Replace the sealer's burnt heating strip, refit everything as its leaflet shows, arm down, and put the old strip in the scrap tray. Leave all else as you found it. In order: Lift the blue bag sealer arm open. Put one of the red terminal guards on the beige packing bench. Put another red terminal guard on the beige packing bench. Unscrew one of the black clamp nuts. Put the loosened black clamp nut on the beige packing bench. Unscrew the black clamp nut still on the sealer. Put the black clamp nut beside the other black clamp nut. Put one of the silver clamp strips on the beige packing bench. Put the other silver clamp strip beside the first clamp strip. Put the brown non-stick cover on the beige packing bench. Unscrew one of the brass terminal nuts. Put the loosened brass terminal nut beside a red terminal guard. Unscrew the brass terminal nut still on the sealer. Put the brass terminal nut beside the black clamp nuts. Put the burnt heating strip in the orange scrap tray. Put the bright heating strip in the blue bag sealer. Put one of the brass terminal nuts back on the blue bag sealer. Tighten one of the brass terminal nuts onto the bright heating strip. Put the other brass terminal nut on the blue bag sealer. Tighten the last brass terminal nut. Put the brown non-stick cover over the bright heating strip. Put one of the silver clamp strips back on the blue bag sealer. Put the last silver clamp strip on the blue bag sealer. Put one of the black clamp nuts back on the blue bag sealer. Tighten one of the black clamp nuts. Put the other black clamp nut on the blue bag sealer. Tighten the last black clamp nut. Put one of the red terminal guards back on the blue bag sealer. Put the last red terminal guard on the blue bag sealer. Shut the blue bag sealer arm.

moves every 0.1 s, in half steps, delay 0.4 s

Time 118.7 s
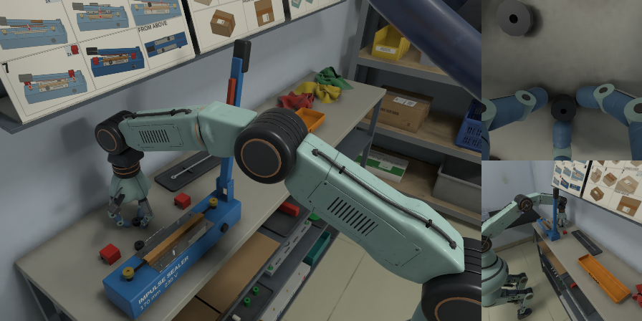C535 R438659414499600500419499559033t500475646i522512646m479512646e515581377

hold
hold
R500500500
R502496498t500503501i496498500m503498500
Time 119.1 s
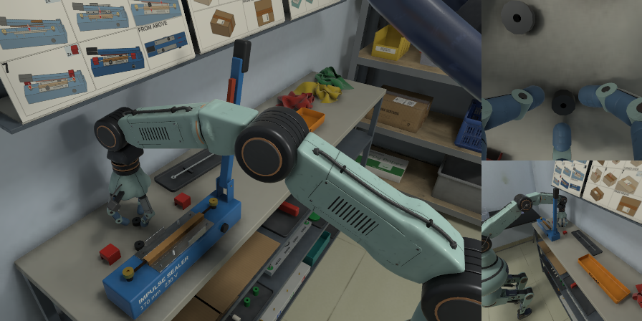C535 R438656414499600500419499559036t500474646i523513646m478513646e515580377

R511480491508498503500
R524462482515496508500t500504500m503498500
R543446470521498508500t500507497i491495496m509494496
R558438462524506505500t500501500i499500500m501499500
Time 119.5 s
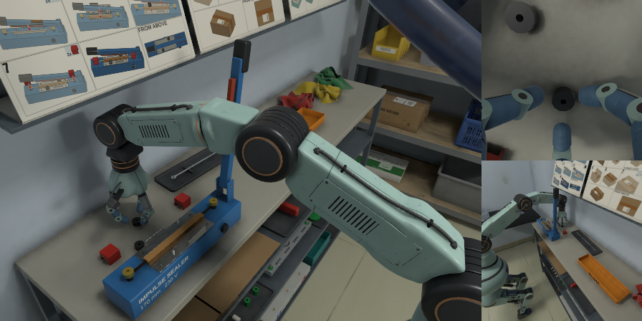C535 R438656414499600500419499559036t500474646i523513646m478513646e515580377

R569442453520520498500t500507497i491495496m509495496
R574452446515530494500t500498502i504502502m497502502
R576464444505534490500t500498501
R577474442497530490500
